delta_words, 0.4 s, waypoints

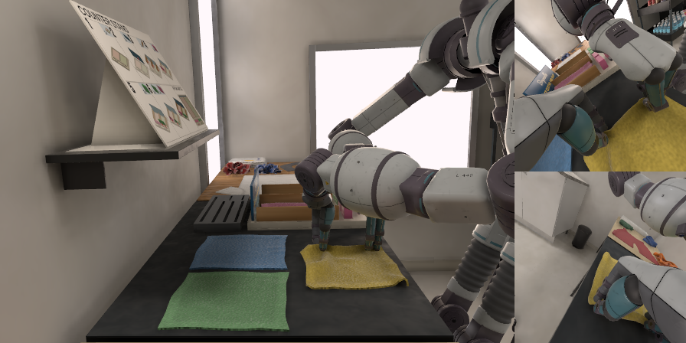R 305 410 1070, 0 100 -2, -7 -2 -100, 0, tips 20 47 154, 29 64 155, 5 63 155. L 164 399 1069, -1 100 0, -8 0 -100, 1, tips 21 -40 153, 29 -61 154, 6 -60 155. Base. Camera 434, -1 18 98, 100 4 0

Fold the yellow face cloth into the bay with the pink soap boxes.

R up 2 away 1 tipaway 0t502507496i501499499m501505499 L away 1 tipaway 0 close 1t502483495i500512495m501505497 B500501500
